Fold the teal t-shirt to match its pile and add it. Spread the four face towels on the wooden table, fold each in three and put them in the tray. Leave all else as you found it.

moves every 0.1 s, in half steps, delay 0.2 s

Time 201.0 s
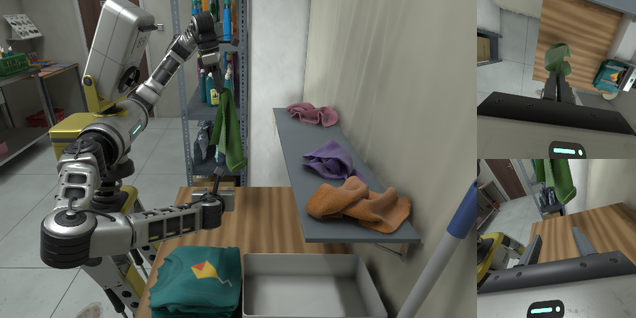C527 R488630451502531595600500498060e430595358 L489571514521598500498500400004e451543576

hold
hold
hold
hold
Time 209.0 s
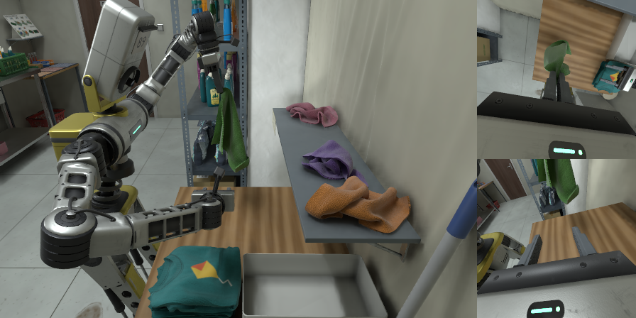C527 R488630451502531595600500498060e430595358 L489572514521598500498500400004e451543576

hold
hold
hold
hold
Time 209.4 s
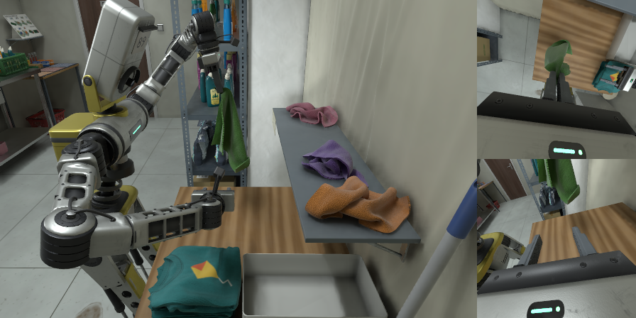C527 R488630451502531595600500498060e430595358 L489572514521598500498500400004e451543576

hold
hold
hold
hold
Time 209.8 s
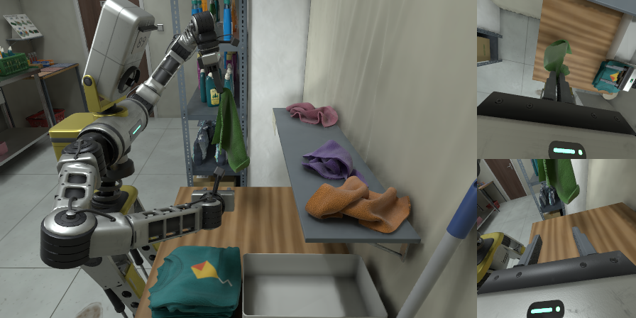C527 R488630451502531595600500498060e430595358 L489572514521598500498500400004e451543576

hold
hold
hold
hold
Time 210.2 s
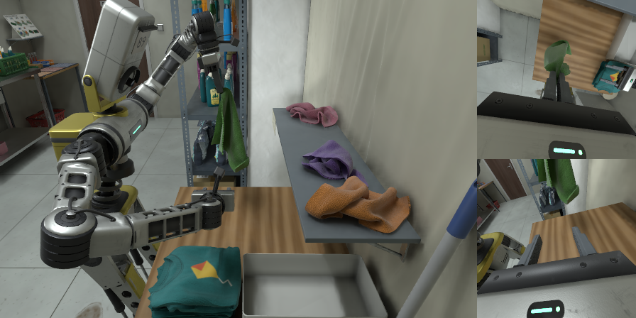C527 R488630451502531595600500498060e430595358 L489572514521598500498500400004e451543576

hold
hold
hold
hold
